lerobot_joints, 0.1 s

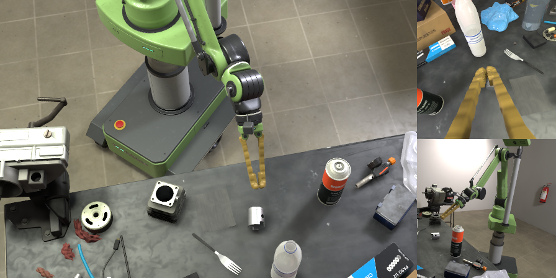R joints -64 21 136 -22 43 -152, 454 675 965, 54 54 -64, 71 -71 1, 0. Torso joints 170. Camera 1082 990 2437, -39 -29 -87, -57 82 -2
{"j1.pos": -63.6, "j2.pos": 21.0, "j3.pos": 135.7, "j4.pos": -22.1, "j5.pos": 43.3, "j6.pos": -152.1, "grip.pos": 0, "t1.pos": 170.2}

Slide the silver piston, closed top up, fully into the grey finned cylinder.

{"j1.pos": -63.7, "j2.pos": 21.0, "j3.pos": 135.6, "j4.pos": -22.2, "j5.pos": 43.5, "j6.pos": -149.8, "grip.pos": 0, "t1.pos": 170.2}
